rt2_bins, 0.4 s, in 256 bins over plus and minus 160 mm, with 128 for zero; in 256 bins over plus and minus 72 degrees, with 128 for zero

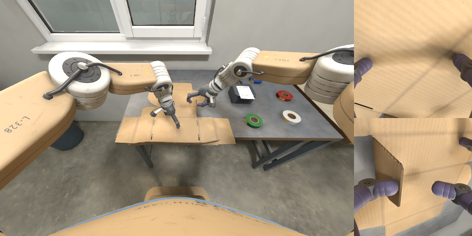R 548 -92 81, 19 48 -86, -8 88 47, 35, tips 0 -24 129, 0 28 131. L 492 28 18, 9 -13 -99, 80 60 0, 96, tips 0 56 146, 0 -57 146. Base. Head 0 52. Camera 101 -1 535, 61 0 -79, 0 -100 0

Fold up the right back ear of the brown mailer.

0 129 163 95 115 128 125 173 128 125 129 128 128 128 128 128 128 128 128 128 91 128 128 128 128 129 128 128 128 128 128 128
